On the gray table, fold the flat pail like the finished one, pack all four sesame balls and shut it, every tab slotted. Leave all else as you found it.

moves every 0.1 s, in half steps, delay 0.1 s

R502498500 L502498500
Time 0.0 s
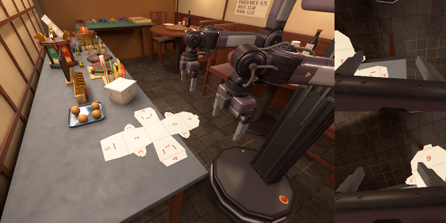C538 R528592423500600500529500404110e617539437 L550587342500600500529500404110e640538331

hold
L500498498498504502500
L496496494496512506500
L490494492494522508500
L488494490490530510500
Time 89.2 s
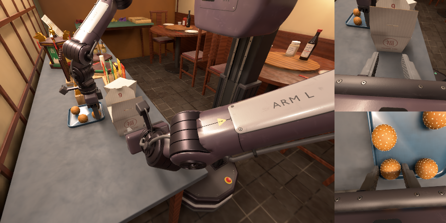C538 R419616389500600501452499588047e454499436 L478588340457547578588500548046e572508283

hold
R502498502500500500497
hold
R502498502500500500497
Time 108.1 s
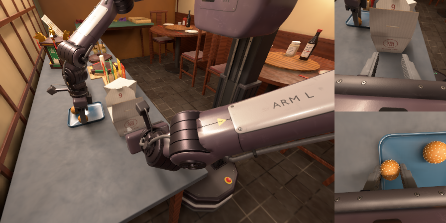C538 R406616380486599493452499588038e456503432 L478588340457547578588500548046e572508283

R506470504
R512440504
R524428496500500498500
R544434486502500496500
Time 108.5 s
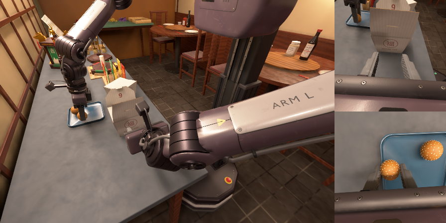C538 R407610380486599493452499588038e454498435 L478588340457547578588500548046e572508283

R564444472504500496500
R580452458506500494500
R584456454508500494500
R586458456508500494500e508478460
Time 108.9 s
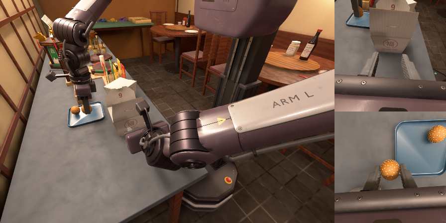C538 R420598374489599496452498588038e452490437 L478588340457547578588500548046e572508283

R588462466506500494500
R592466480506500492500
R590480502506502494500
R584492524506502494500
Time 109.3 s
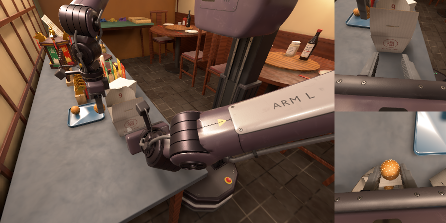C538 R440589366493600501452496587038e453486431 L478588339457547578588500548046e571508283

R580500538504500494500
R574502538502500496500
R546502524502500498500
R516500508
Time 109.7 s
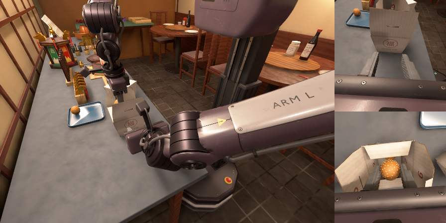C538 R457589372497600504452495588038e452486435 L478588340457547578588500548046e571508283

R502498502
hold
R500504502
R502526500496500498500
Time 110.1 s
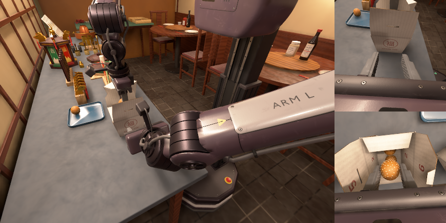C538 R459589373497600505452494588038e452487435 L478588339457547578588500548046e571508283

R504550498492498496500
R504564498488500494500e502534508
R506566496486500492500e504536508
R508556500
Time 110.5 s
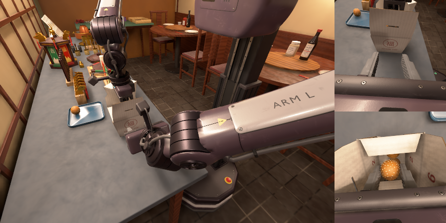C538 R460599372500600500452500588038e452492436 L478588340457547578588500548046e571508283

R508540502496500500512
R506520502
hold
R502498504
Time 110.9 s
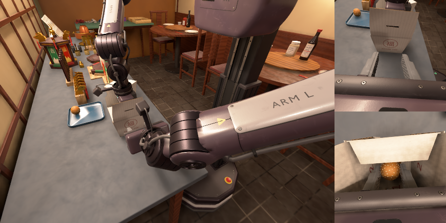C538 R461608372502600496452505587043e453497437 L478588340457547578588500548046e571508283

hold
hold
hold
hold
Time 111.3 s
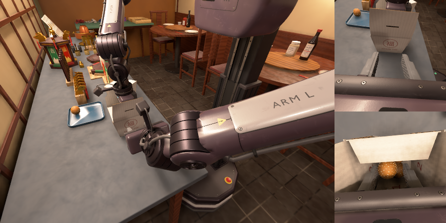C538 R461608372502600496452505587050e453497437 L478588340457547578588500548046e571508283

hold
R498500502
hold
hold
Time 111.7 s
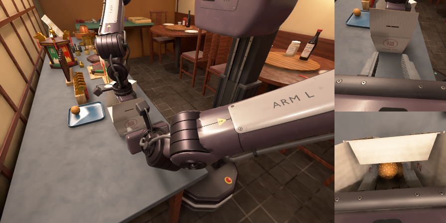C538 R461608372502600496452505587050e453497437 L478588340457547578588500548046e571508283

R502498502
hold
R502490502
R498452504506500502500
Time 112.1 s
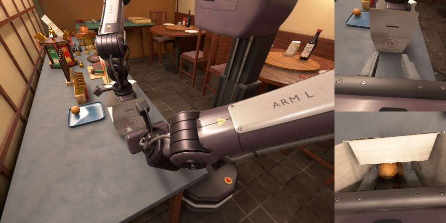C538 R461608372502600496452505587050e453497437 L478588340457547578588500548046e571508283

R490414506512500506506
R470410494512500508500
R444428480508500508500
R420458470502500506500
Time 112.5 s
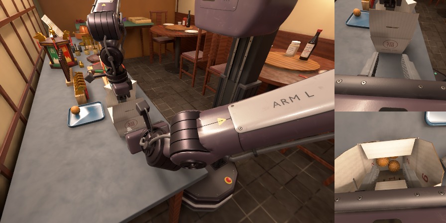C538 R456592371497600503452496588054e452489435 L478588340457547578588500548046e571508283

R406486472496500506500
R406504494494500506500
R414512520
R422518540496500504500e496502516
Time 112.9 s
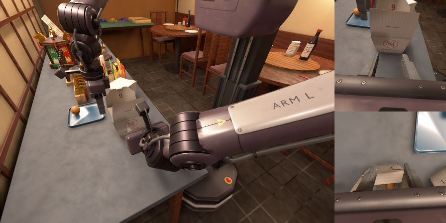C538 R436589367493600501452496588056e453486432 L478588339457547578588500548046e571508283

R428520550494500506500
R430520552
R432522554496500504500
R432522554496500504500
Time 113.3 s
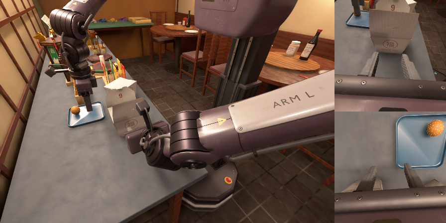C538 R419594377491600498452497588056e452487437 L478587340457547577588500548046e572508283

R432522552496500504500
R432520552496498504500
R430520552496500504500
R432520552496500504500
